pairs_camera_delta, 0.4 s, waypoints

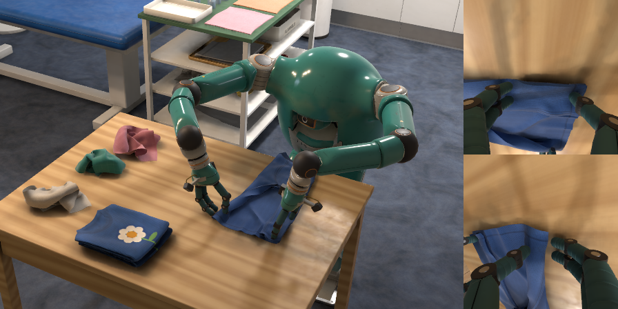R -39 158 1895, 34 87 35, -75 2 66, 30, tips 0 -24 145, 12 23 147, -12 24 147. L 143 197 1854, -22 73 64, -46 51 -73, 84, tips 0 51 145, 12 -50 147, -12 -49 146. Base. Camera 1978, 2 -84 -55

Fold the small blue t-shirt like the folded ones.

R: position x=+4 y=+3 z=-1 grip=-18 thumb thumb_x=+0 thumb_y=+7 thumb_z=+0 index index_x=+0 index_y=-7 index_z=+0 middle middle_x=+0 middle_y=-7 middle_z=+0 | L: position x=+0 y=+1 z=+1 rotation rx=+0.1 ry=+0.0 rz=+0.0 grip=-1 thumb thumb_x=+0 thumb_y=-1 thumb_z=+1 index index_x=+0 index_y=+0 index_z=+0 middle middle_x=+0 middle_y=-1 middle_z=+1 | base forward=-1 left=+0 turn_left=+0.0
